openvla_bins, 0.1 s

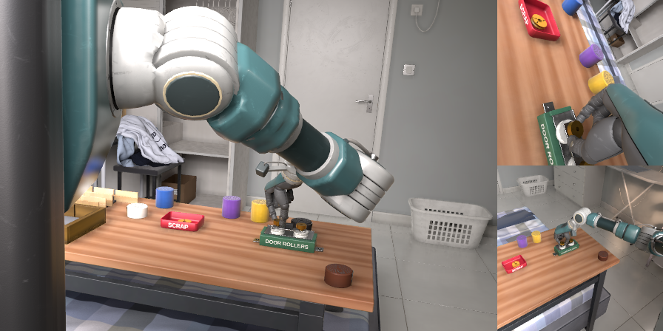R 76 137 1184, 6 96 27, -47 -21 86, 10, tips 16 30 124, 15 64 125, 7 45 62, -10 42 56, -22 42 51. Camera 432, 6 -98 -20

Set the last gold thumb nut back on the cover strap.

128 128 128 128 134 129 0 128 128 128 128 128 128 128 128 128 128 128 128 128 128 128
